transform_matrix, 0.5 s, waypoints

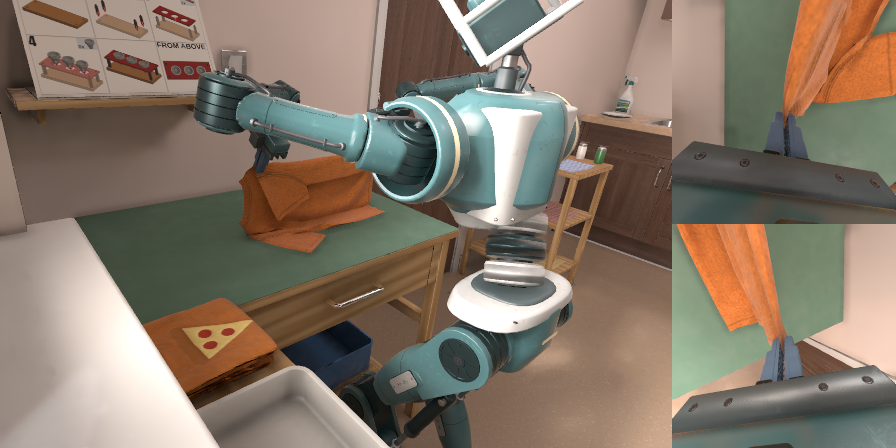R 523 -187 195, 46 0 -89, 89 1 46, 4. L 517 242 199, 47 2 -88, -88 0 -47, 4. Base. Camera -426 796 516, 69 -61 -39, -64 -77 7
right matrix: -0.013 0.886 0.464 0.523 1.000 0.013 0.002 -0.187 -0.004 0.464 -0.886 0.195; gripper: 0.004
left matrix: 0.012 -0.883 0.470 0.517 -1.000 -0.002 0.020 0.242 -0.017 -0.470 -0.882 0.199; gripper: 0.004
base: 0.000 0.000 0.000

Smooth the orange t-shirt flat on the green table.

right matrix: -0.013 0.869 0.495 0.508 1.000 0.011 0.007 -0.187 0.000 0.495 -0.869 0.183; gripper: 0.006
left matrix: 0.012 -0.866 0.501 0.500 -1.000 -0.002 0.021 0.243 -0.017 -0.501 -0.865 0.187; gripper: 0.000
